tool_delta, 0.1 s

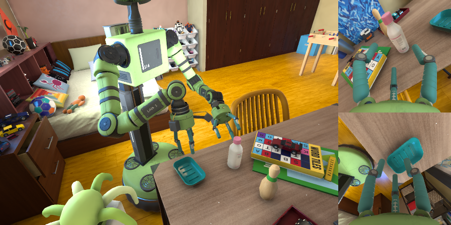R 32 473 495, 13 96 -25, 41 -28 -87, 50. L 212 477 556, 8 27 -96, -100 0 -9, 83. Camera 557, -5 53 85, 100 9 0

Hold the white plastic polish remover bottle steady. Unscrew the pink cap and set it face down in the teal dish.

R545540470509499505499 L500500501
